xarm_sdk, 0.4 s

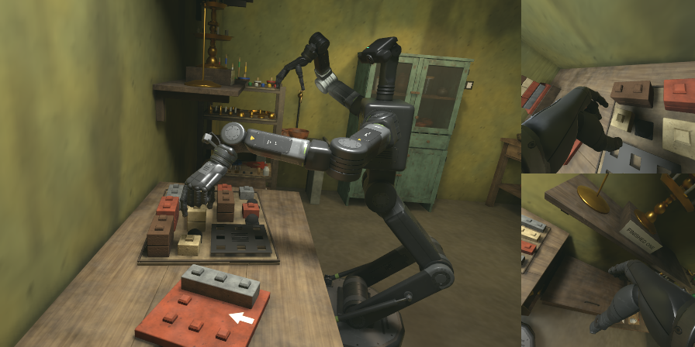R 406 -162 1240, 0 0 -100, 100 0 0, 96, tips 15 -12 123, 21 106 124, 4 106 125, -13 107 122, -28 104 102. L 524 606 933, 4 -3 -100, -51 -86 0, 45, tips 15 -5 125, 15 -88 126, 6 -44 74, -10 -40 66, -22 -40 59. Base. Camera 193 1401 1324, 19 -93 -31, -97 -22 8
right.set_servo_cartesian([406.1, -162.2, 1240.3, -179.9, 0.1, 90.0])
right.set_gripper_position(850)
right.move_thumb(14.9, -12.0, 123.1)
right.move_index(21.1, 105.6, 124.2)
right.move_middle(3.9, 106.3, 125.3)
right.move_ring(-12.5, 106.7, 121.6)
right.move_little(-28.1, 104.4, 102.2)
left.set_servo_cartesian([523.7, 605.8, 933.1, 179.8, -2.9, -30.4])
left.set_gripper_position(402)
left.move_thumb(14.5, -5.5, 124.7)
left.move_index(14.8, -87.9, 125.7)
left.move_middle(6.2, -44.0, 73.7)
left.move_ring(-10.0, -40.2, 65.8)
left.move_little(-21.5, -39.6, 58.8)
base.move(0.0, 0.0, 0.0)

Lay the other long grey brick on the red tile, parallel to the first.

right.set_servo_cartesian([406.5, -162.4, 1240.2, -180.0, 0.1, 90.0])
left.set_servo_cartesian([589.9, 518.9, 936.1, 179.9, -1.8, -42.8])
left.set_gripper_position(404)
left.move_thumb(14.5, -4.9, 124.7)
left.move_index(14.4, -88.1, 125.7)
left.move_middle(6.2, -44.0, 73.8)
left.move_ring(-10.0, -40.2, 65.4)
left.move_little(-21.2, -39.1, 59.6)
base.move(-0.1, 0.1, 0.0)
